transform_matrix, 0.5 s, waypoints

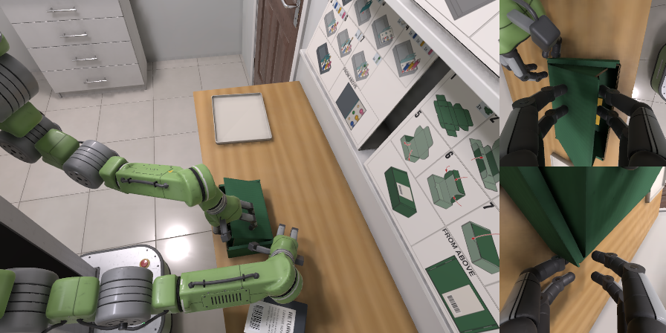R 684 -77 41, 31 59 -74, 34 66 67, 26, tips 18 -21 147, 18 21 146, -18 21 146, -18 -21 147. L 556 -30 97, 39 -1 -92, -92 2 -39, 43, tips 19 29 146, 18 -31 146, -18 -31 146, -18 29 147. Base. Camera 489 -375 862, 14 57 -81, 98 -19 4
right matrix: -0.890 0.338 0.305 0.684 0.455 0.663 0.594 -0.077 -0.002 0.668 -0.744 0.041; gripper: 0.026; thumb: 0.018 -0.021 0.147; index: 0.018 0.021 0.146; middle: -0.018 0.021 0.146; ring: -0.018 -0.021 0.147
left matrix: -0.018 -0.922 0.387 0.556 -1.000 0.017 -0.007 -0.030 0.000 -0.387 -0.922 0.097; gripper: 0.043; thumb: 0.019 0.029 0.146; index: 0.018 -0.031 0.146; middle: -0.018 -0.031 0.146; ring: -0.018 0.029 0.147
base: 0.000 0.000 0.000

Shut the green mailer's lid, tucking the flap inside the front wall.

right matrix: -0.890 0.339 0.305 0.686 0.456 0.663 0.594 -0.076 -0.001 0.668 -0.744 0.041; index: 0.018 0.020 0.146; ring: -0.018 -0.021 0.146
left matrix: -0.019 -0.923 0.384 0.555 -1.000 0.018 -0.005 -0.029 -0.002 -0.384 -0.923 0.094; gripper: 0.030; thumb: 0.019 0.024 0.146; index: 0.018 -0.022 0.145; middle: -0.018 -0.021 0.145; ring: -0.018 0.022 0.145
